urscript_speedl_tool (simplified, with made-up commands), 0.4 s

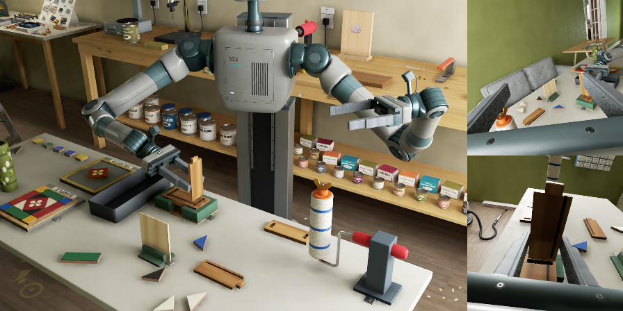R -147 769 1398, 76 29 -57, -60 1 -80, 53. L 280 521 1291, -98 7 -18, -17 8 98, 128. Base. Camera 880, -1 44 90, 100 3 0

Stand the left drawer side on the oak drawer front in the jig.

right: speedl(in_tool([-0.003, -0.002, 0.003, 0.00, 0.00, 0.00]), a=5)
right: rq_move(170)
left: speedl(in_tool([0.000, 0.000, 0.000, 0.00, 0.00, 0.00]), a=5)
left: rq_move(0)
set_base([0.000, 0.000, 0.000])
